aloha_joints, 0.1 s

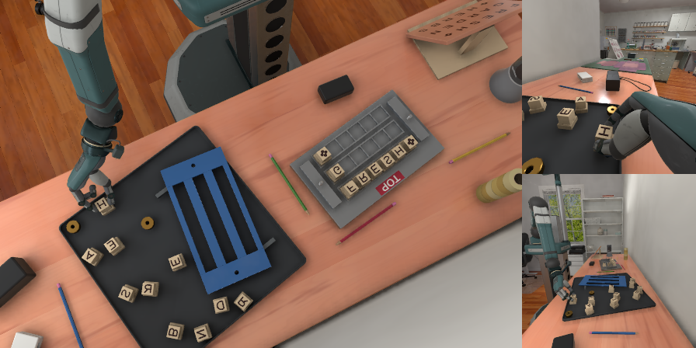R joints -40 58 107 -39 52, 511 424 787, 2 64 -77, 100 1 4, 14, tips 15 24 125, 15 63 125, 6 44 73. Torso joints 637. Base. Camera 251 767 1849, -10 -22 -97, -90 44 0
[-0.696, 1.018, 1.865, -0.681, 0.911, 0.15, 0.015, 0.024, 0.125, 0.015, 0.063, 0.125, 0.006, 0.044, 0.073, 0.637, 0.000, 0.000, 0.000]

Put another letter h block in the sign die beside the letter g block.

[-0.694, 1.041, 1.874, -0.755, 0.975, 0.12, 0.015, 0.027, 0.124, 0.015, 0.061, 0.125, 0.006, 0.044, 0.073, 0.637, 0.000, 0.000, 0.000]
